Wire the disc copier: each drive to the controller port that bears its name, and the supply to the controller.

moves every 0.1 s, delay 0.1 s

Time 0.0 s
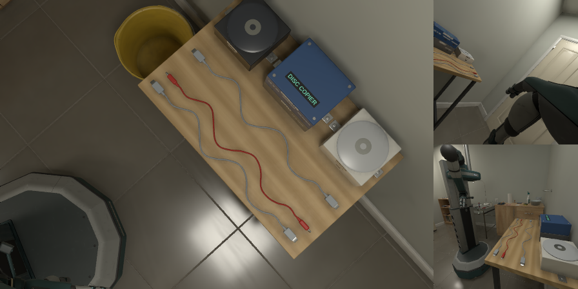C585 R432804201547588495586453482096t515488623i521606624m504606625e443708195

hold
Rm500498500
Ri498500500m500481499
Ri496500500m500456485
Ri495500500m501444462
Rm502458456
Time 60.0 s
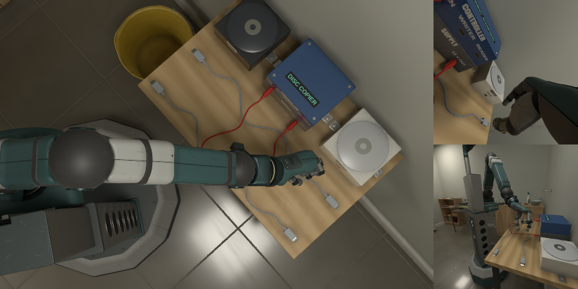C585 R557816260539585463587480546019t515523624i515571626m506543574e450711265

R513518491475485497500
R515525491478487498500
R517531491483490498500
R515531492490495499500
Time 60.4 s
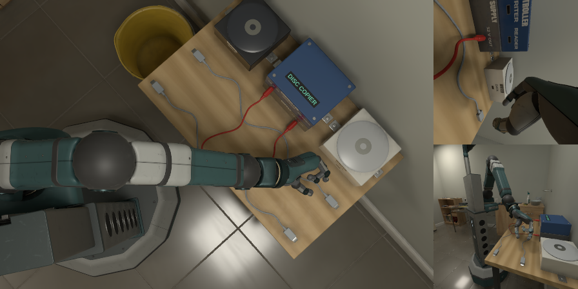C585 R563824256551568447574496567019t515523624i515571626m506543574e458719264

R511525495
R505513498
R501504500
hold
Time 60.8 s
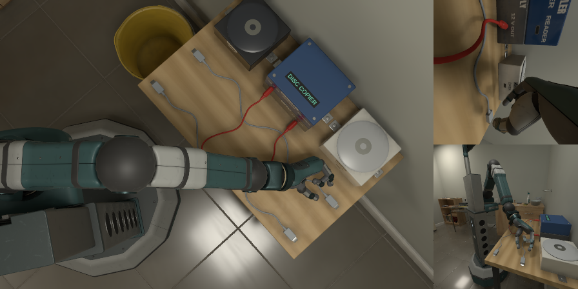C585 R567833254553564444573500569019t515523624i515571626m506543574e465727263

hold
R500500500
R501501499
R505503495
R510507492499501500500
R512511490
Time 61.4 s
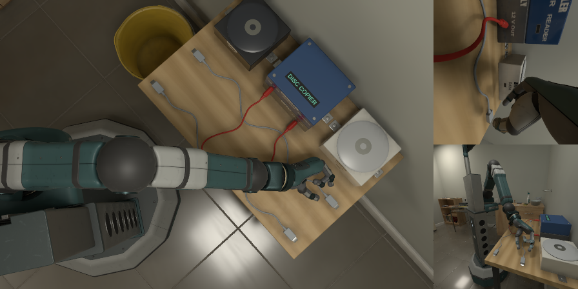C585 R568833253553564444573500569019t515523624i515571626m506543574e466728263

R511513490500502500500
R507512492
R504510496
R502508498
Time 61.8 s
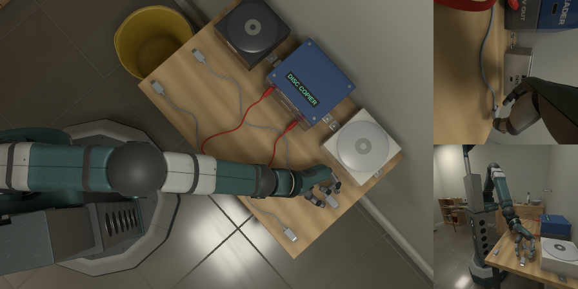C585 R573838249551564443574500567019t515523624i515571626m506543574e469734261

R501506499
hold
hold
hold
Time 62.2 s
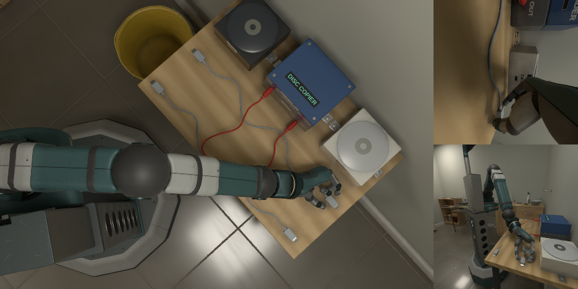C585 R573841249551564443574500567019t515523624i515571626m506543574e470736261

Rt500504500i500494500
hold
Rt500504500i500494500
Rt500504500i500494500
Rt500504500i500494500
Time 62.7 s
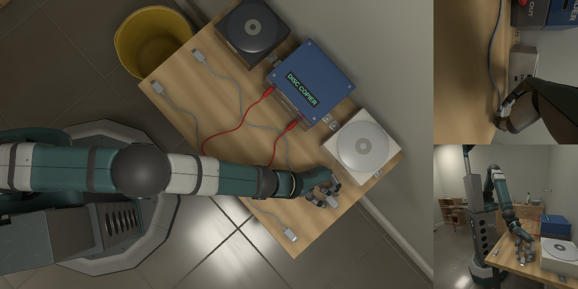C585 R573841249551564443574500567013t515527624i515565626m506543574e470736261

Ri501494500
Rt500504500i501493500
Rt500503499i501495498
Rt501512497i502487495m500500498
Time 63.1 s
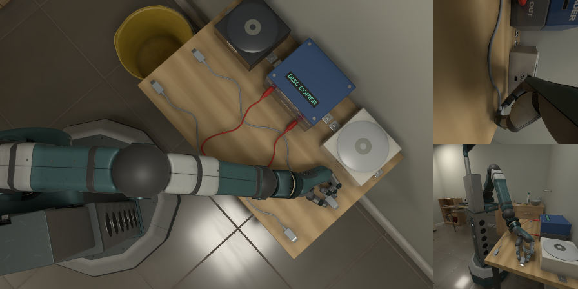C585 R573841249551564443574500567007t515529624i516560626m506543574e470736261

Rt502520493i504480491m500500497
R500497500t501513496i502488496
R500491500t501510497i501491497m500500497
R498483502m500500497
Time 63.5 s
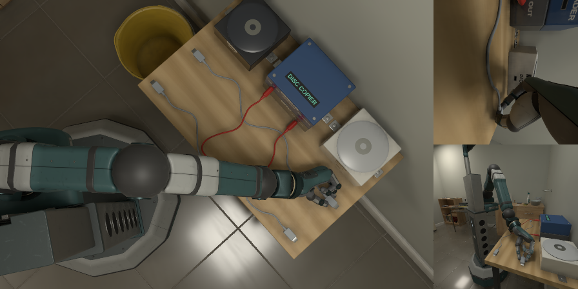C585 R573840249551564443574500567005t515531624i518558625m506544571e470736261

R494477505500499500500m500500497
R485474513500498500500m500500497
R475474523500496500500m500500497
R467476530500495500500
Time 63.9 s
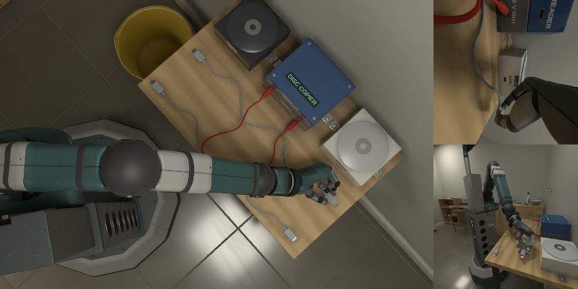C585 R570832251552564444573500568006t515530624i516558625m506544568e466728262

R463480532500495500500t502512497i501488496m500500497
R462483533500494500500t503514496i502486495m500500497
R462483534500494500500t503517495i503484494
R462483533500493501500t502519494i503482493m500501498
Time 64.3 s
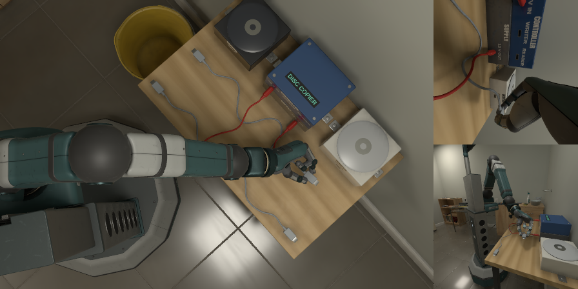C585 R555823265557564448568500574005t515530624i516558625m507544565e455716268

R462484533500493501500t502521493i503480491
R466485530500494500500t502522492i503478490
R474488524500495500500t503522492i504479491
R484493516500497501500
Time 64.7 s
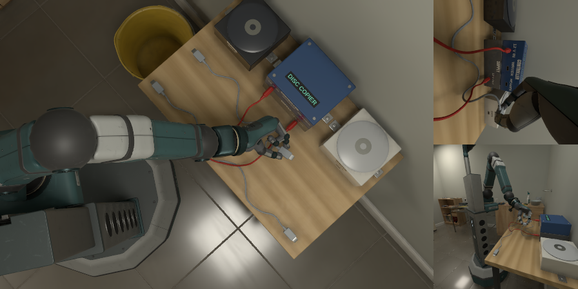C585 R540816278562564454560500580005t516531624i516558625m507545563e443706272

R493498508t503519493i502482492
R498500502t502512497i501489496
R500500500500500500500t502509498i501491497
hold
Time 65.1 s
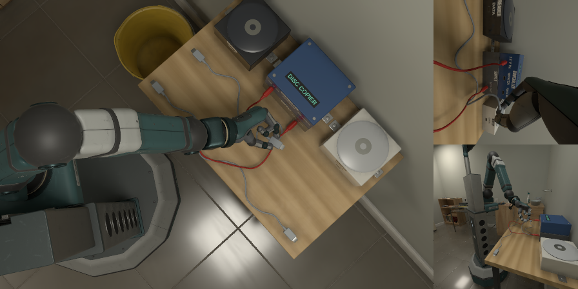C585 R536814282563564456558500582005t516531624i517558625m507545563e440704273

hold
hold
B498500502
B495500505
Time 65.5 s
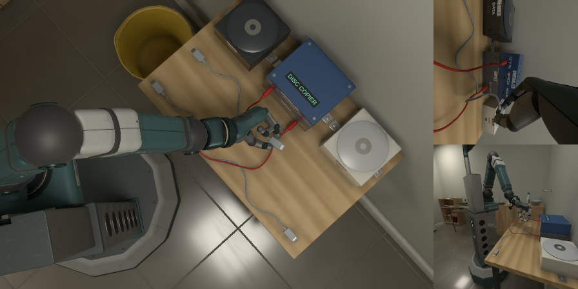C585 R536814282563564456558500582006t516530624i516558625m507545563e440704273

R500500500 B490500510
B484500515
B479500520
B474499524
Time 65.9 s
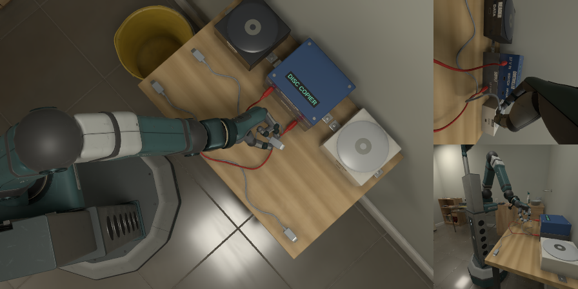C585 R536814282564564457556500583006t516530624i516558625m507545563e440704270

B469499529
B464499532
R500500500 B460499535
B456498540
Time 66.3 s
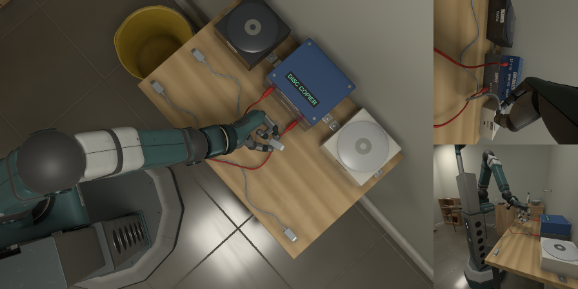C585 R536814281567564463549500587006t516530624i516558625m507545563e441704261

B452498545
B448498548
R500500500 B444497550
B440497555
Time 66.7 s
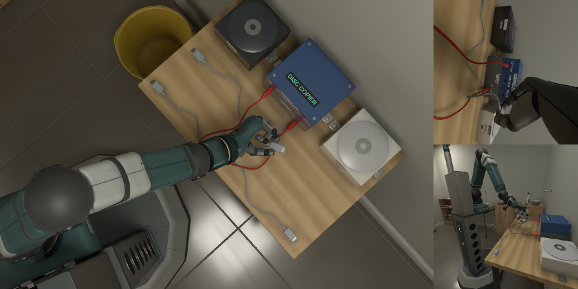C585 R536814279571564472537500593006t516530624i516558625m507545563e445704247

B437497557
R500500500500500500500 B435496559
B432496563
B430496564
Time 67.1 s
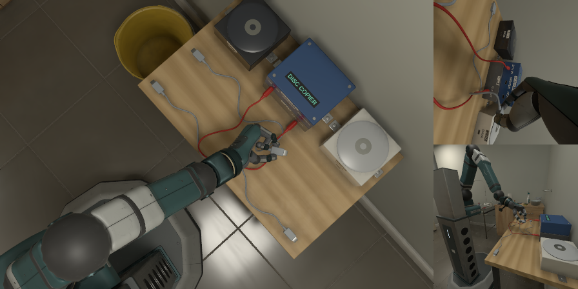C585 R536814277575564484520500598006t516530624i516558625m507545563e452704230

B428496565
B426495567
B425495568
B425495569
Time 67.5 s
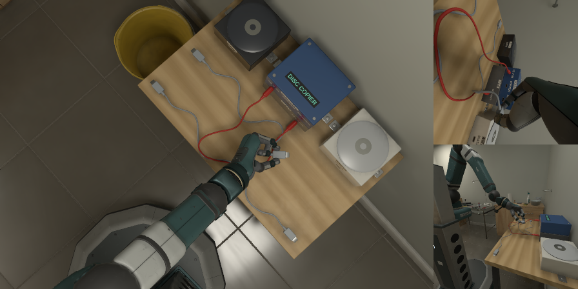C585 R537814274577564499501500600006t517530624i516558625m507545563e464704211

B424495569
B424494569
B424494569
Rt500510497i501491497 B424495568
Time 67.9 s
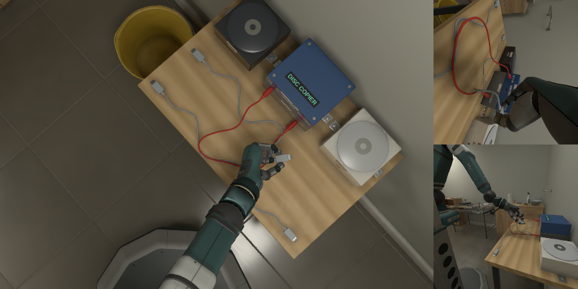C585 R539814271575564515480500598006t517530624i516558625m507545563e480704195

B425495566
B426495566
B428495565
B430495562
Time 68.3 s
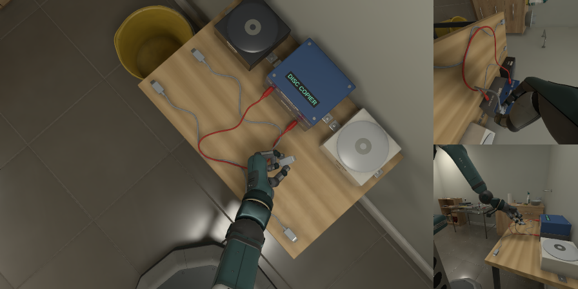C585 R541814269570564531460500592006t516531624i516559625m507545563e500704182

B432495561
B435496558
B438496555
B441496553
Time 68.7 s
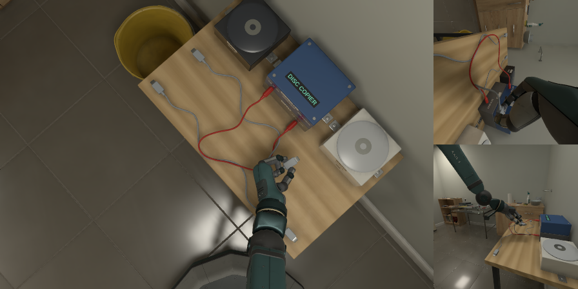C585 R544814268563564543444500583006t516531624i516559625m507545563e519704174

B444496550
B447497544
R500500500 B451497539
B456498536
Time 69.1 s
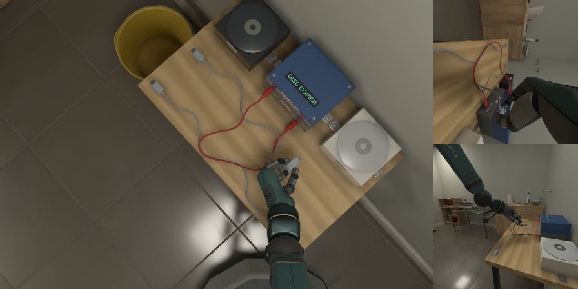C585 R545814267556564553431500572006t516531624i516559625m507545563e536704171

B460498533
B464499528
B469499523
R500500500t500510497 B474499519
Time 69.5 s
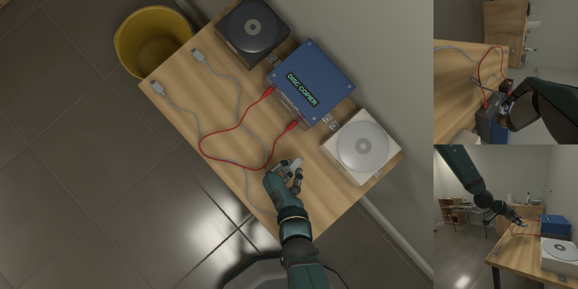C585 R547814266549564559423500564006t516531624i516559625m507545563e549704170

B479499515
R500500500 B484500510
B489500507
B494500505
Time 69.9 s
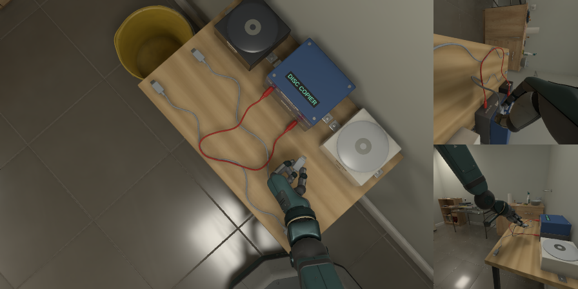C585 R550814266546564561420500560006t516531624i516559625m507545563e556704170

R500500500
hold
hold
hold
